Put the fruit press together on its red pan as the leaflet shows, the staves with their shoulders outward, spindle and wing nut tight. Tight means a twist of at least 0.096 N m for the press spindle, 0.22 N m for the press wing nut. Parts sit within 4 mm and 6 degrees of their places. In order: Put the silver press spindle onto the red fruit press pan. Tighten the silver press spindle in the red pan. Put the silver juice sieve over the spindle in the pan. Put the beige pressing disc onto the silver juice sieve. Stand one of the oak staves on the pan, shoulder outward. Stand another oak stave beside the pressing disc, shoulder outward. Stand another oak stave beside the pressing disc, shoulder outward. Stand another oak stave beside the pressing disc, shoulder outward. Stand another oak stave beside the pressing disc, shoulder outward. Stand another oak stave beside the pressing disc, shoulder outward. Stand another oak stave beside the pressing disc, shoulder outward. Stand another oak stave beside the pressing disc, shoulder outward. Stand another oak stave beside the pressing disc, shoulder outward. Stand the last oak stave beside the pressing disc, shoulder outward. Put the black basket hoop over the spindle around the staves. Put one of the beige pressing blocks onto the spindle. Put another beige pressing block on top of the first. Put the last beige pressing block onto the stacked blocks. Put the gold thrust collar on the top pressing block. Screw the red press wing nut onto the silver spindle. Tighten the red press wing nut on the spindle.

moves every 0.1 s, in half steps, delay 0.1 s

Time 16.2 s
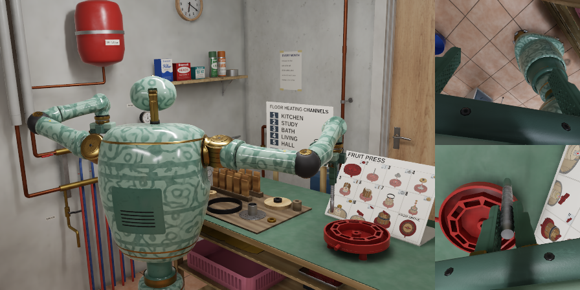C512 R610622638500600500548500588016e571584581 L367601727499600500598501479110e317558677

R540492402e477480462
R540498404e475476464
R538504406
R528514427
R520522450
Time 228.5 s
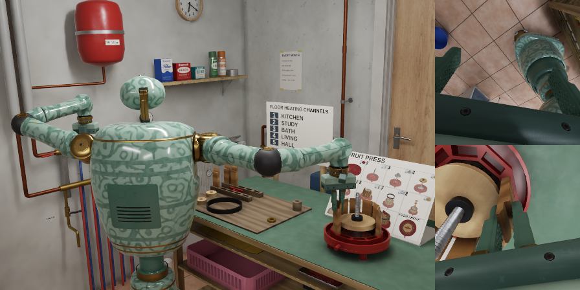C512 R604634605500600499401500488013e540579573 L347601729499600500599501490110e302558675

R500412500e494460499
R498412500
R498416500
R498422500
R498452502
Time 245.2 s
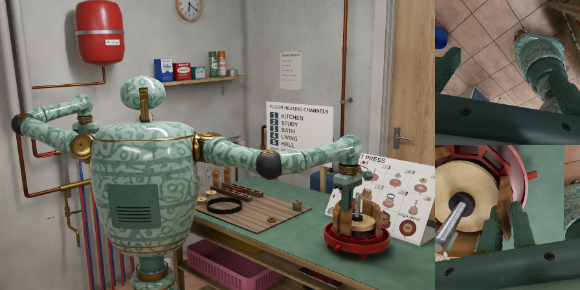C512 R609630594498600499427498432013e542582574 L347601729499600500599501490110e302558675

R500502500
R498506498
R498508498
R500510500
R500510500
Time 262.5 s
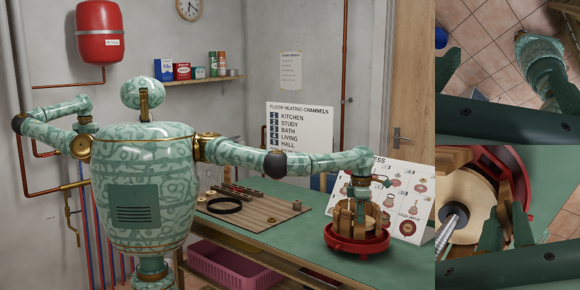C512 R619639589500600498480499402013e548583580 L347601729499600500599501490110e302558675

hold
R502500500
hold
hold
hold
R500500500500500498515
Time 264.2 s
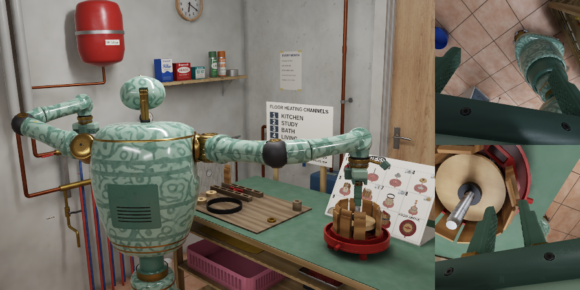C512 R617622594500600498477498403028e547574580 L347601729499600500599501490110e302558675

R454482596502516500500
R454496598500516502500
R452504600502516502500e513522509
R452508600502514502500e515528513
R452510600502512502500e520524518
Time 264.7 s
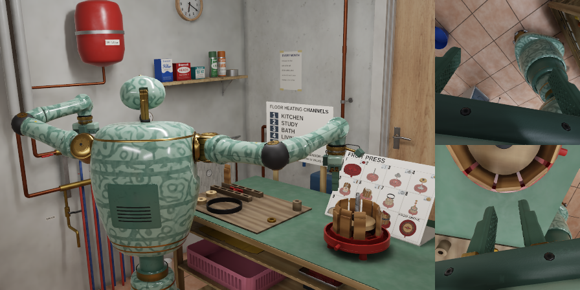C512 R604619620500600499464499407028e546575579 L347601729499600500599501490110e302558675

R450510603502510502500e524524524
R452508600500510502500e531522534
R452508600500512500500
R452508600502512500500
R452508600502512502500
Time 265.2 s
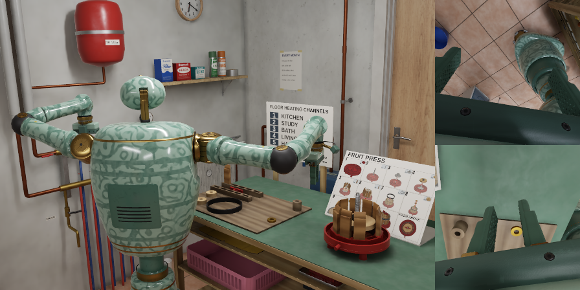C512 R591622647500600498454499411028e554581586 L347601729499600500599501490110e302558675

R452510598502510502500e539518563
R452508600502510500500e538518565
R452508600502510500500e538510573
R452508598502510500500e533500578
R452508598502512500500e529496582 Le500500500
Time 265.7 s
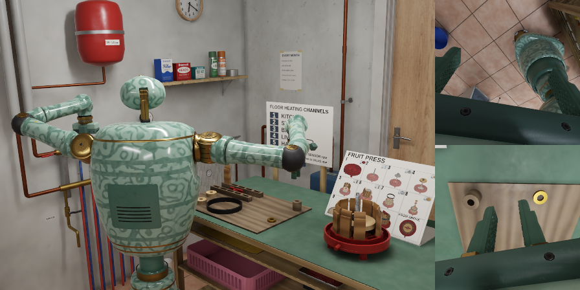C512 R578624675500600499445499416028e564585604 L347601729499600500599501490110e302558675

R452508598502512502500
R452506598502510502500
R452508598502510500500
R452508598502510500500
R452508598502510500500
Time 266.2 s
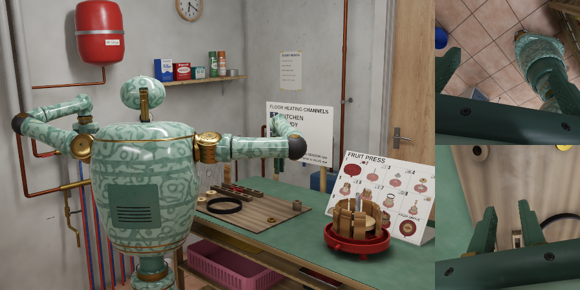C512 R564627702500600499436499423028e570581628 L347601729499600500599501490110e302558675

R452508598502512500500
R452508600502512500500
R452508600502510502500e480478598
R452508598502510502500e470484595
R452506598504512500500
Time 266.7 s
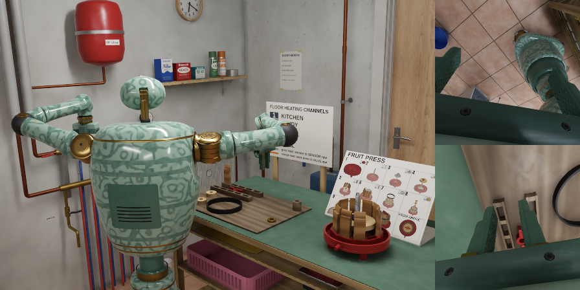C512 R551629729499600499428498430028e568574657 L347601730499600500599501490110e302558675

R452510596504510500500
R452510598502510500500
R454508598502512500500
R454508596502510500500
R459508582502508500500
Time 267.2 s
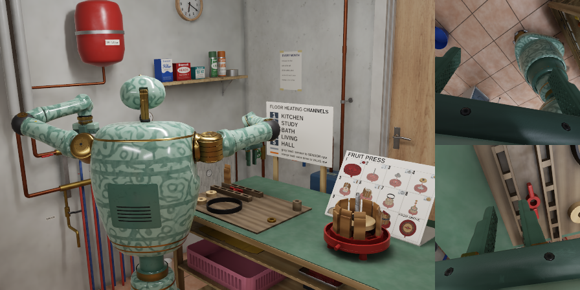C512 R538632756499600499421499438028e554574683 L347601730499600500599501490110e302558675

R469506563504508500500
R483502538
hold
hold
hold
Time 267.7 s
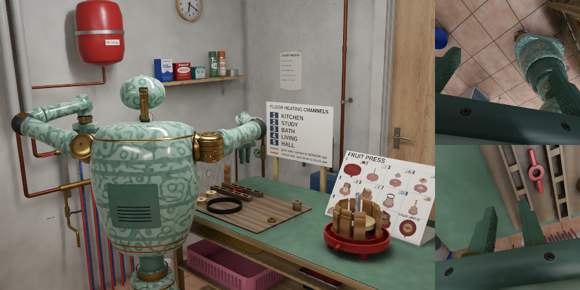C512 R532633768499600500419500442028e541575696 L347601730499600500599501490110e302558675

R500500500500500500500
R500500500 B502502509
B505506524
B508509538
B509510542
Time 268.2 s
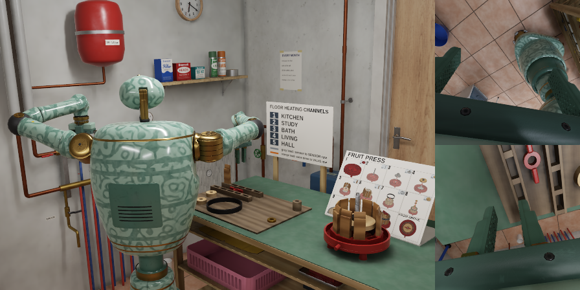C512 R524633774499600500422499438028e538575701 L341600727499600500600501495110e299558671

B508508535
B505504519
hold
hold
hold
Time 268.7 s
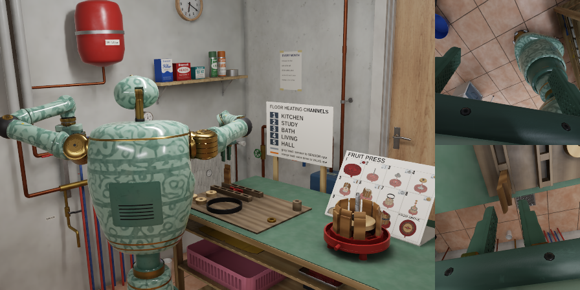C512 R509633785499600500427500432028e527575715 L330601722499600499600501503110e293558661

hold
hold
hold
hold
hold
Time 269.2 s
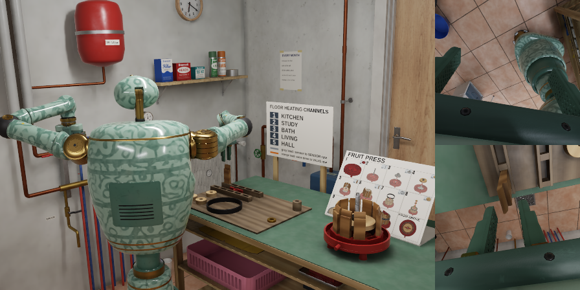C512 R509633785499600500427500432028e527575715 L330601722499600499600501503110e293558662

hold
R502516500
R506536499
R506542499
R502540500500502498500
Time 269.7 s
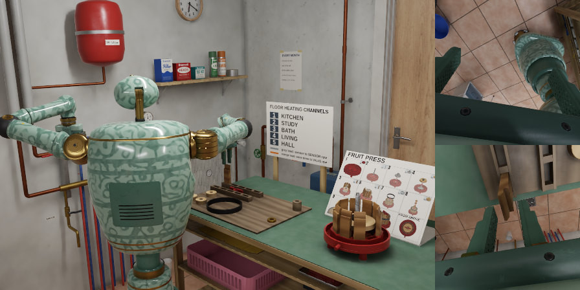C512 R509638785499600500427500432028e527577715 L330601722499600499600501503110e293558662

R500540500
R500538500
R500524500
hold
hold
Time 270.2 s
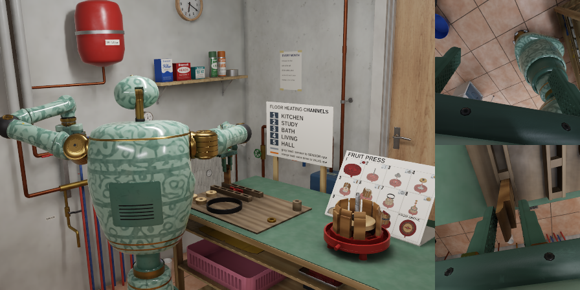C512 R509647785500600500426500432028e526583716 L330601722499600499600501503110e293558662

R502498498500500500472
hold
hold
R500498500
hold
hold
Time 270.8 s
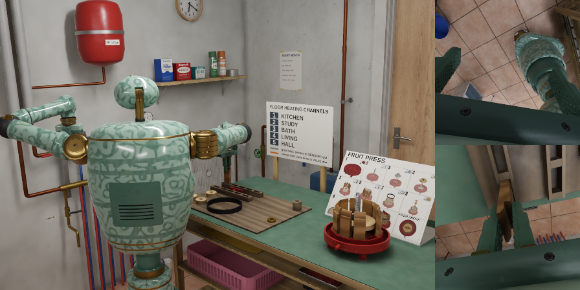C512 R510647785500600500426500432013e527583716 L330601722499600499600501503110e293558662

R500496500
R500480500
R500462500
R502450498
R500446498
R500464498
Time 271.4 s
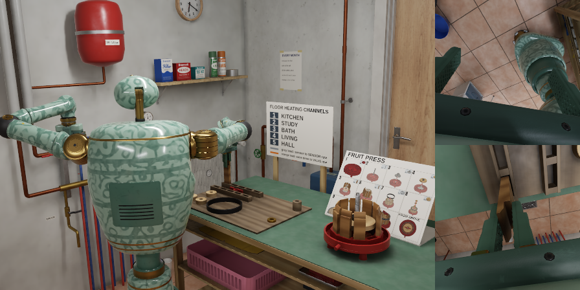C512 R510640785500600500426500432013e527579715 L330601722499600499600501503110e293558662

hold
hold
hold
B500500499
B496498489
B491496474
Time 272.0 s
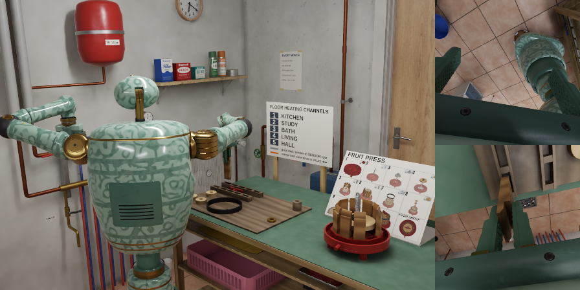C512 R510636785500600500426500432013e527577715 L330601722499600499600501503110e293558662

B489496466
R504498496502500502500 B490496470
R498498500 B494497483
B497497487
B495493474
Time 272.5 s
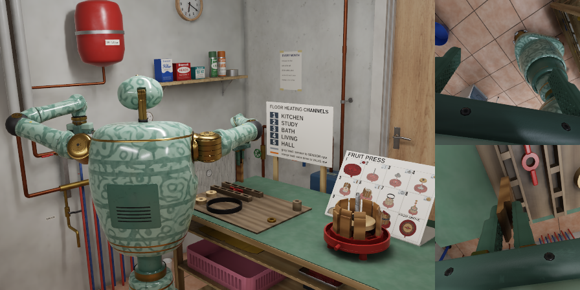C512 R526635771499600501420500439013e537577700 L342600726499600500600501493110e298558670

B492488459
B491486454
B491488457
B494492471
hold
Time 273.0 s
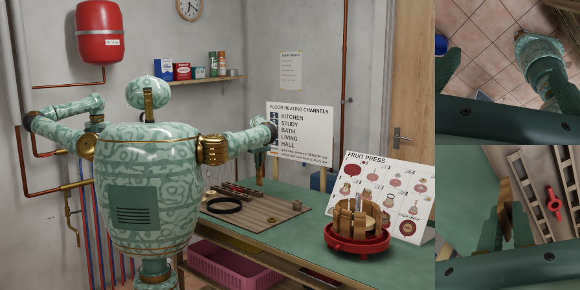C512 R551636752499600501413500451013e551577680 L362600733499600500598501479110e310558683

hold
hold
hold
hold
hold
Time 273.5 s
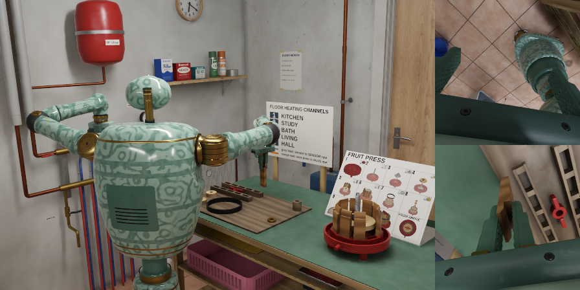C512 R553635749500600500412500453013e553577677 L364601734499600500597501477110e312558685

hold
R512490473500494500500
R527482443500486500500
R539474420500482500500
R544470408498478500500
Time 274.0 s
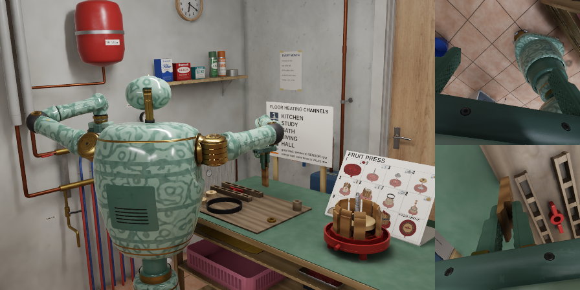C512 R556634744500600501414501448013e558575671 L364601734499600499597501477110e312558685

R546470406498476502500
R546470404498478502500
R546470402498478500500
R548468400498476500500
R546468402498476500500
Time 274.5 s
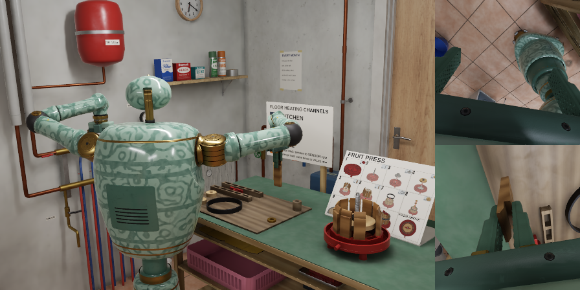C512 R569626718500600501427501431013e571572645 L364601734499600500597501477110e312558685

R546470402498476500500
R546470404498478500500
R546470402498478500500
R546470402496476500500
R546470402496476500500
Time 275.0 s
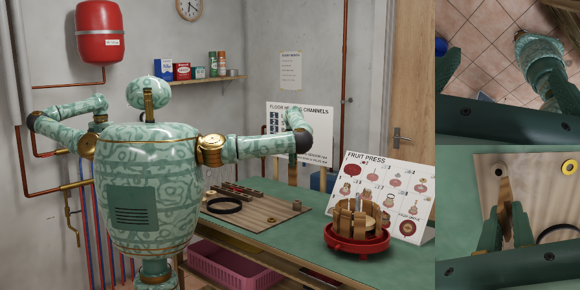C512 R581617692500600501444501417013e575574620 L364601734499600500597501477110e312558685

R544470404498478500500
R544470404498478500500
R544470406498476500500
R544472406498476500500
R546472404498478500500e483488443 Le500500500
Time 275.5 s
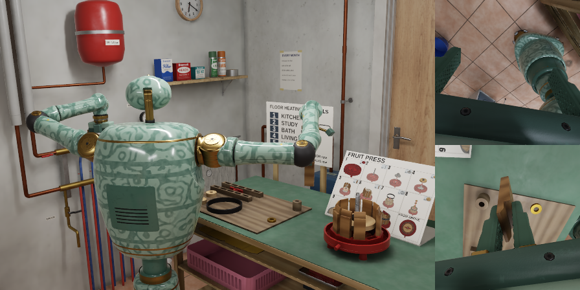C512 R594609665500600500465500406013e572581602 L364601734499600500597501477110e312558685

R546472402498478500500e479470442 Le500500500
R546470402498476500500e475462444
R546468404500476500500e474456448
R546468404500476498500e474450456
R546470404500478498500e471444460
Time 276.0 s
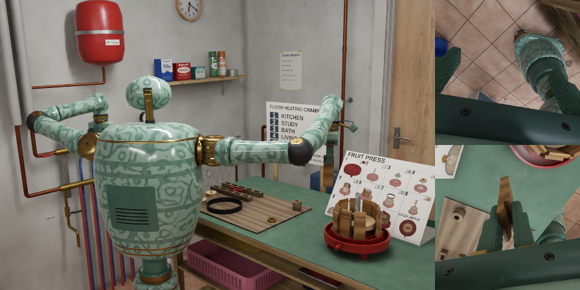C512 R607601639499600500486500401013e566574587 L364601734499600500597501477110e312558685

R544470404500476498500e471438468
R544470406500476498500e474440480
R543474410498472498500
R539480416498466498500
R538492423500468498500
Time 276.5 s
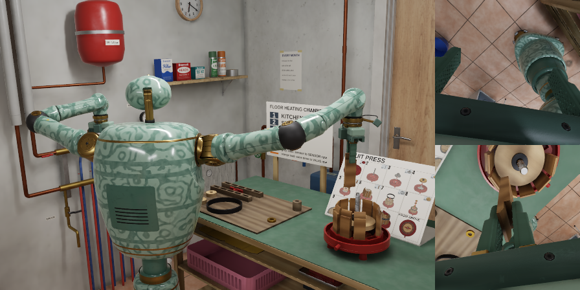C512 R619593613499600499511499401013e559559580 L364601734499600500597501477110e312558685

R538502423500472500500
R538526423498476500500
R534550429498480498500
R524562452498484498500
R510556477498486500500
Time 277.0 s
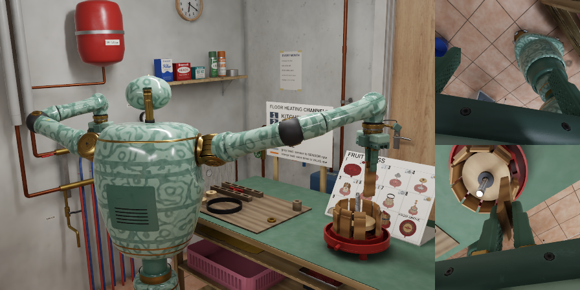C512 R630597592500600499537499407013e560558582 L364601734499600500597501477110e312558685

R501534494
R498510500500498500500
hold
R500500500
hold
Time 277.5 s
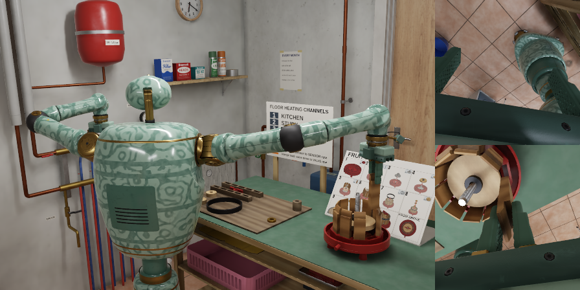C512 R631605589500600499543499410013e560562581 L364601734499600500597501477110e312558685

R500506502
R500532502e497528490
R500560504498502498500
R502572504
R500574502
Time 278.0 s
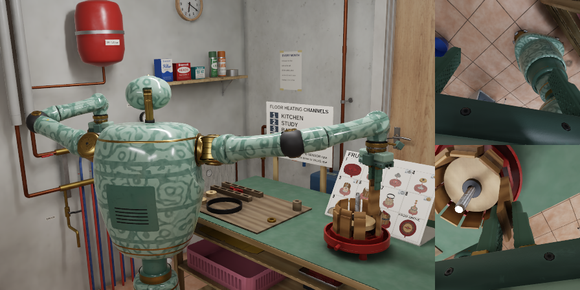C512 R631612590501600498542498409013e560567579 L364601734499600500597501477110e312558685

R500572500
R498566500
R498540500
R500512500
hold
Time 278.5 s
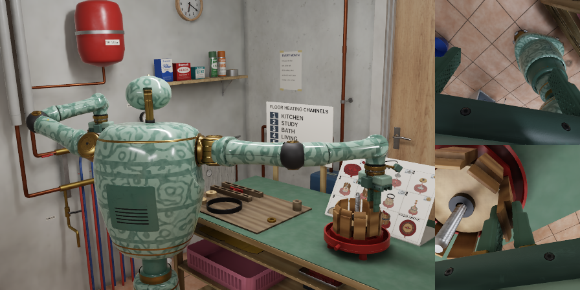C512 R631630590501600498542498409013e560575577 L364601734499600500597501477110e312558685

hold
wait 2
R500498498
R500498496
hold
hold
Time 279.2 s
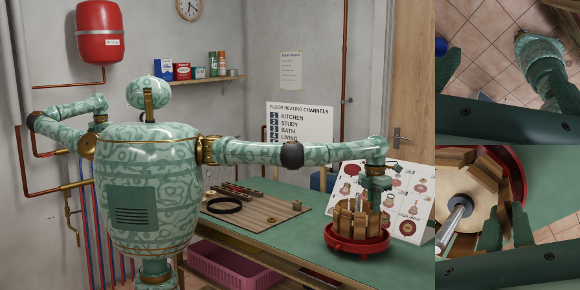C512 R631630590501600498542498409013e560575577 L364601734499600500597501477110e312558685

hold
R498502500
R498506502
R500508502
R500510502
R500510500
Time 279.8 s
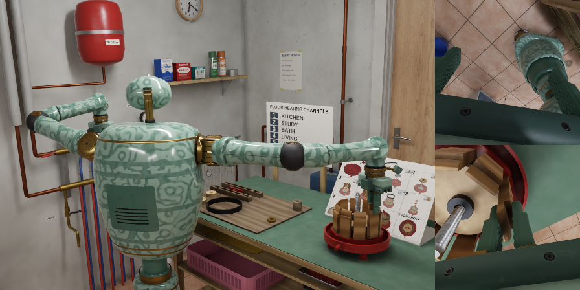C512 R631632590501600498542498409013e560576577 L364601734499600500597501477110e312558685

R500508500e498512498
R500512500
R500512500
R500508500
R500508500
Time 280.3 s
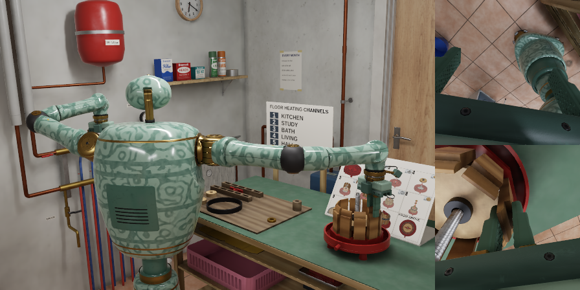C512 R631635590501600498542498409013e560578577 L364601734499600500597501477110e312558685

R500510500
R502510498
R502508498
R500510500
R500510500
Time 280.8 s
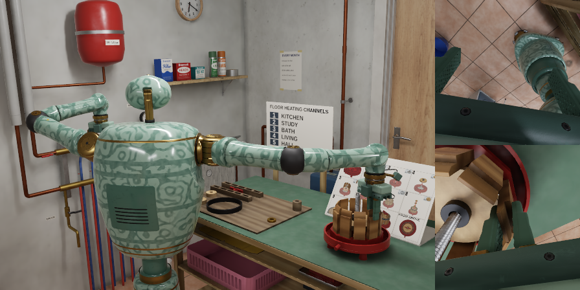C512 R631638590500600499542498409013e560579577 L364601734499600500597501477110e312558685

R500510500
R500508500
hold
hold
hold
R502500500
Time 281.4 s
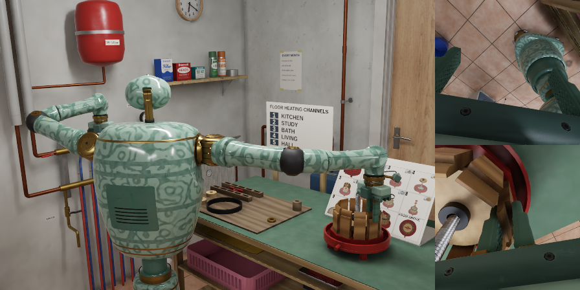C512 R631639590501600498542498409013e560580577 L363601734499600500597501477110e312558685

hold
hold
R500502500500500498500
R500500500500500500500
hold
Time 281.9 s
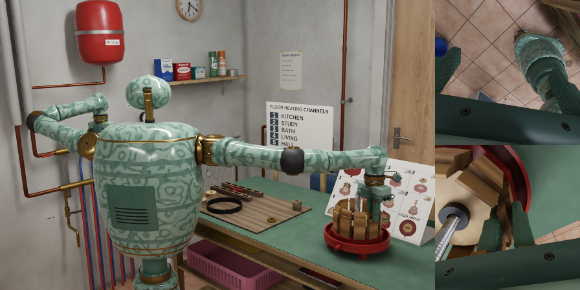C512 R631639590501600498542498409013e560580577 L364601734499600500597501477110e312558685

hold
hold
R500500500500500500515
hold
hold
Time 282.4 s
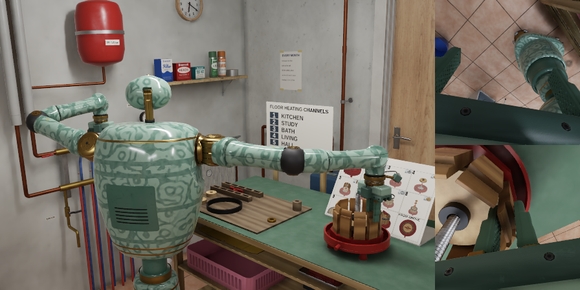C512 R631639590500600498542498409028e560580577 L364601734499600500597501477110e312558685

hold
R500494498
R500480498
R500464498
R498442500500498500500
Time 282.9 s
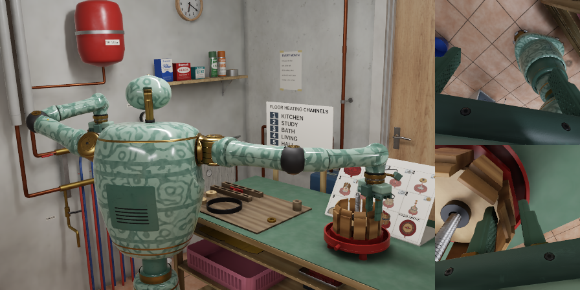C512 R631636590500600498542498409028e560579577 L364601734499600500597501477110e312558685

R493426507502494500494
R474422526502492500500
R454430548500490500500e478472476
R437458564500488500500e475490470
R428484574500484502500e476500472
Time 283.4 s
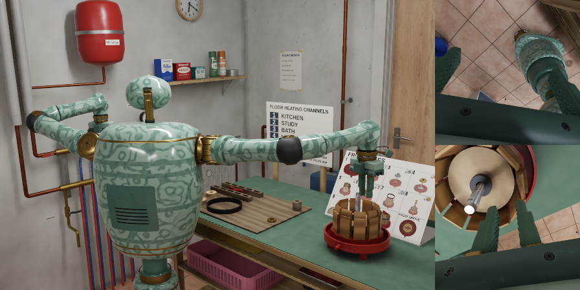C512 R624618597501600498548498412022e557570574 L364601734499600500597501477110e312558685

R424506577502484502500e482510477
R422518579502484502500e487518483
R424524577502486502500e493520491
R424528579502488502500e502522500
R424530579500488502500e506526503
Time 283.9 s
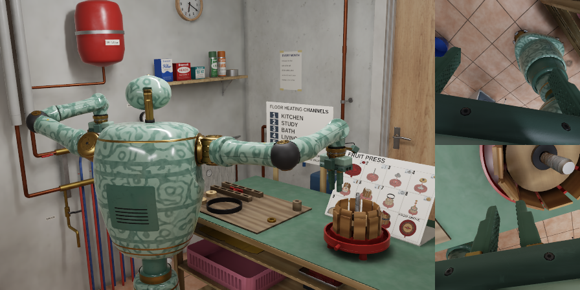C512 R603621618501600499560498420022e552573568 L364601734499600500597501477110e312558685

R424530577500488502500
R424528577502488502500
R424528579502488502500
R424530579502490502500e529522536
R424530579502490502500e531522539
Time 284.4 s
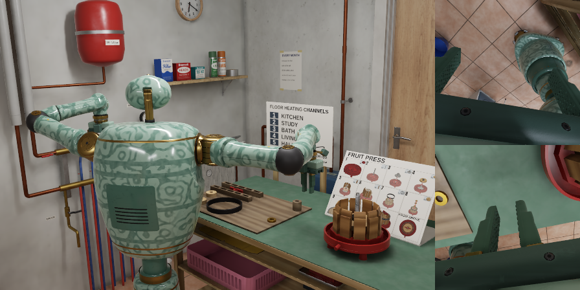C512 R582629640501600499569499427022e556578572 L364601734499600500597501477110e312558685

R424528577502488502500e534514547
R422528577502488502500e537512557
R422528579502488502500
R423528581500488502500
R424528577500490502500
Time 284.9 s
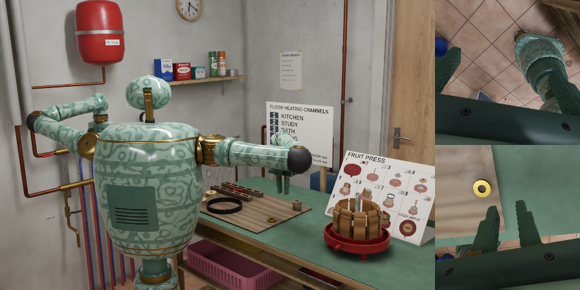C512 R562637661501600499576499435022e566582587 L364601734499600500597501477110e312558685

R422530577502490502500
R422530579502488502500
R422528579502488502500
R422528579502488502500
R422530577502488500500e500496620
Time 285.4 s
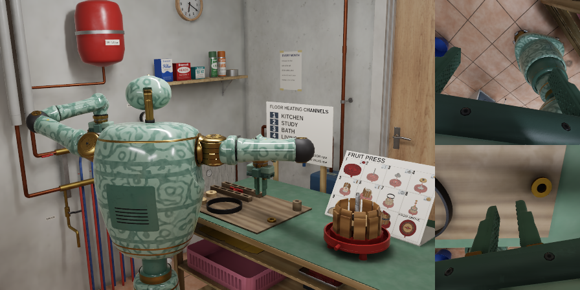C512 R541645682500600499582500443022e575581616 L364601734499600500597501477110e312558685

R424534575502486500500
R430536570502486502500
R446540553502490502500
R467536533
R483522515
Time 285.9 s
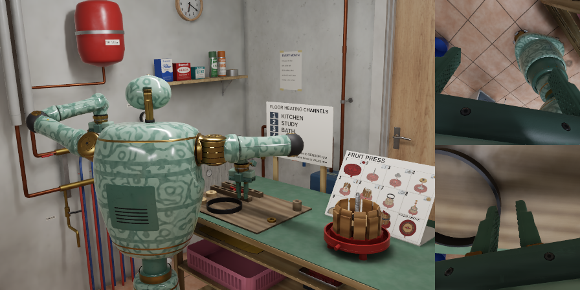C512 R524655699500600499588500452022e571583646 L364601734499600500597501477110e312558685

hold
R500500500
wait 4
R500500502
hold
hold
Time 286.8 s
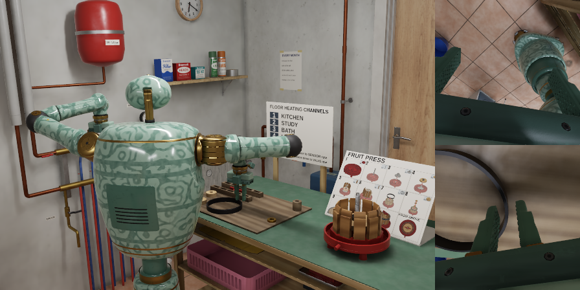C512 R522657700499600500588501452022e570584649 L364601734499600500597501477110e312558685

R500502498
R496520498
R494538501500498498500
R496546502
R498544500
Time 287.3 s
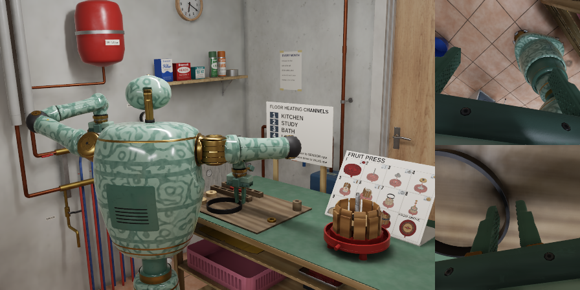C512 R522662700500600500588500453022e569586650 L364601734499600500597501477110e312558685

R500526498
R500508498
hold
R500500500502500500478
hold
